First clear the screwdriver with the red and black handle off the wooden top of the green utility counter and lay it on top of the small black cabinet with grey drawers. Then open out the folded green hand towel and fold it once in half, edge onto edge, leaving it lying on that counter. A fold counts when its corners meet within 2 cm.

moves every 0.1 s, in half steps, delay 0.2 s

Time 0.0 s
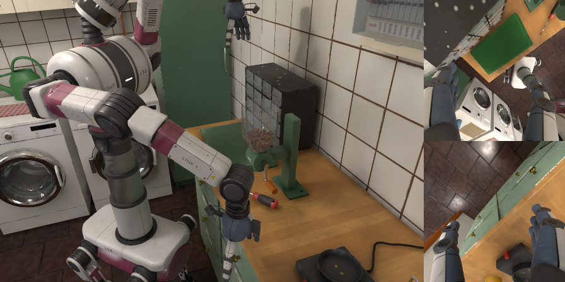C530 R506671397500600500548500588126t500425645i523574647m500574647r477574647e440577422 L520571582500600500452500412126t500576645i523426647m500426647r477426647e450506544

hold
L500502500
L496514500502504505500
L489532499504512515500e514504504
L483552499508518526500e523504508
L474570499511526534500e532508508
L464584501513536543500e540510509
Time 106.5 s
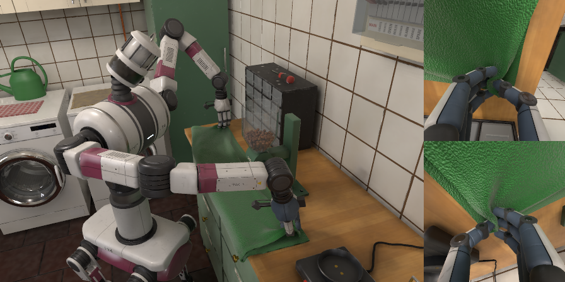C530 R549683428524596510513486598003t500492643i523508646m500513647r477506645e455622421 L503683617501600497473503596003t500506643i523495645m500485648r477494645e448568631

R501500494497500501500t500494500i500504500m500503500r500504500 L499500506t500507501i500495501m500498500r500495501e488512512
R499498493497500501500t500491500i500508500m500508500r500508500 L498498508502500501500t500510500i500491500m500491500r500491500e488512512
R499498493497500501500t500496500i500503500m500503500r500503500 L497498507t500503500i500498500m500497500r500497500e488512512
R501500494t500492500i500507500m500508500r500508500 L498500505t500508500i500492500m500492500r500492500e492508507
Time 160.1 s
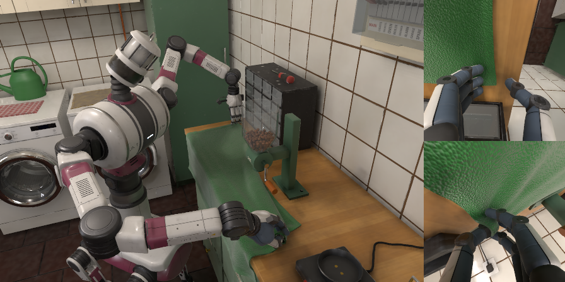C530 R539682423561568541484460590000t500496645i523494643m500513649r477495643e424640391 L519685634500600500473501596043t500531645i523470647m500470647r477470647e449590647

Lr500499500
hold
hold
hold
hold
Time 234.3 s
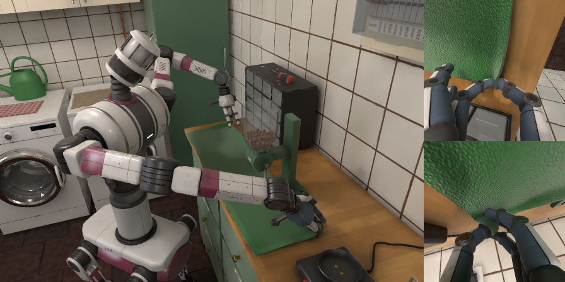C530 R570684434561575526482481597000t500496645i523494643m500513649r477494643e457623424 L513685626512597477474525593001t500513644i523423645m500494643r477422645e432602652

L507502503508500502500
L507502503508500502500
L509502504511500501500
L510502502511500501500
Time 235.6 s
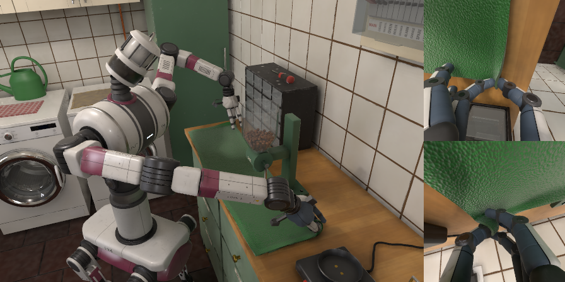C530 R570684434561575526482481597000t500496645i523494643m500513649r477494643e457623424 L516685628510599491474511596001t500513644i523423645m500494643r477422645e439599652

L501500498486500498500
L501500498484500497500
L501498498484500497500
L501498498482500496500
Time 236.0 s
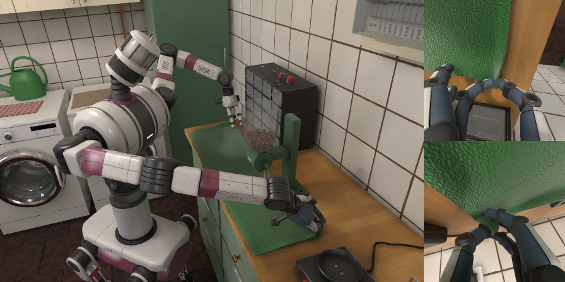C530 R570684434561575526482481597000t500496645i523494643m500513649r477494643e457623424 L516685628511598484475519595001t500513644i523423645m500494643r477422645e436601652

L501500498482500496500
L501500498484500497500
L499498497484500497500
L501498498482500496500
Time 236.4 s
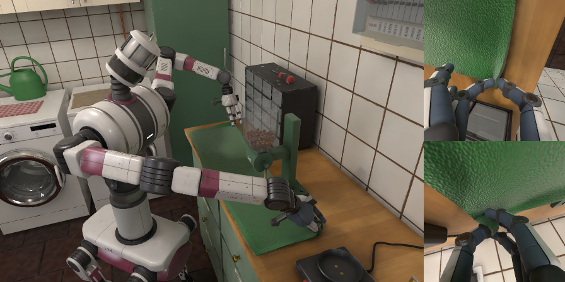C530 R570684434561575526482481597000t500496645i523493643m500513649r477494643e457623424 L517685627514595471475531592001t500513644i523423645m500494643r477422645e433605653

L500500500481500498500
L501500498483500499500
L501500498486500498500
L499500497488500497500m500513494
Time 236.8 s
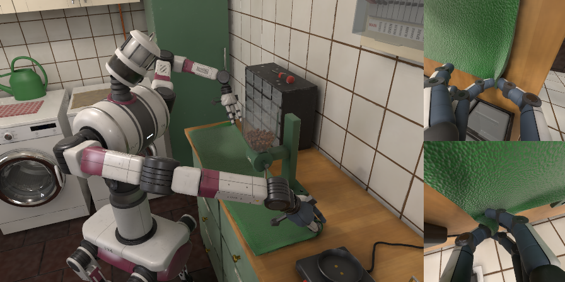C530 R570684434561575526482481597000t500496645i523494643m500513649r477494643e457623424 L516684627515590459476543587001t500513644i523423645m500494643r477422645e431609654

L500498496t500492497i500493497m500508497r500494497
L502496492t500501500i500486492m500497501r500486492
L502496492t500505501i500479487m500490503r500480487
L501498494t500506501m500488503r500483488
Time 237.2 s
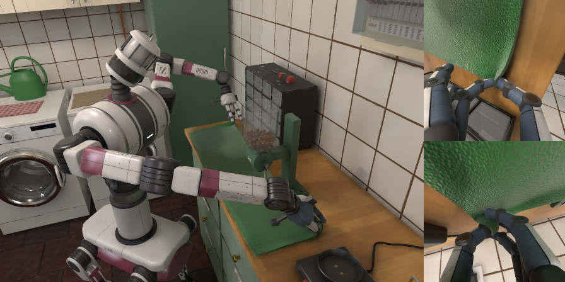C530 R570684434561575526482481597000t500496645i523494643m500513649r477494643e457623424 L516684626517587453477550584001t500513644i523419644m500494644r477419644e430611655

L499498493t500508501i500489492m500487502r500488491
L494498493i500493495m500493501r500493494
L488498492
L482500492t500501500
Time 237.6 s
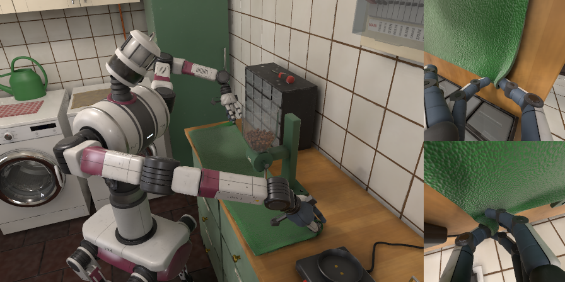C530 R570684434561575526482481597000t500496645i523494643m500513649r477494643e457623424 L516683624517587453477549584019t500519645i523401632m500482646r477400631e430611655

L477500492
L475500493
L474502490
L474502490i500498498
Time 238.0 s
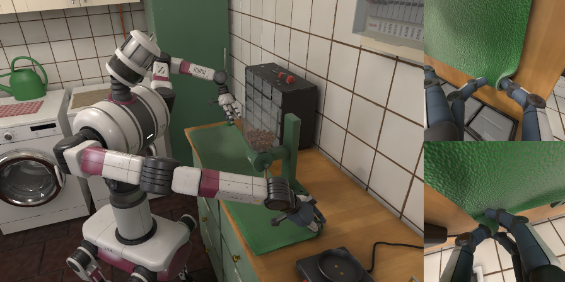C530 R570684434561575526482481597000t500496645i523494643m500513649r477494643e457623424 L513683623517587454477549584023t500521645i523399630m500480647r477398629e427610654

L476500491499500502500
L479500493
L486502496
hold
